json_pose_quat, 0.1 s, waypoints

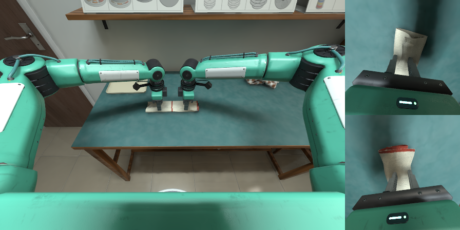R 595 -72 809, 1 0 -100, -100 -2 -1, 30. L 593 70 809, 1 -1 -100, 100 3 1, 30. Base. Head 0 50. Camera 132 0 1285, 64 0 -77, 0 -100 0
{"right": {"position": [0.595, -0.072, 0.809], "rotation": [0.003, -0.714, 0.700, -0.003], "gripper": 0.030}, "left": {"position": [0.593, 0.070, 0.809], "rotation": [0.006, 0.695, 0.719, -0.002], "gripper": 0.030}, "base": [0.000, 0.000, 0.000], "head": [-0.002, 0.874]}

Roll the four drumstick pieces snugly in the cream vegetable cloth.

{"right": {"position": [0.603, -0.073, 0.807], "rotation": [0.001, -0.711, 0.703, -0.001]}, "left": {"position": [0.601, 0.070, 0.809], "rotation": [0.007, 0.694, 0.720, -0.001]}, "head": [-0.002, 0.871]}
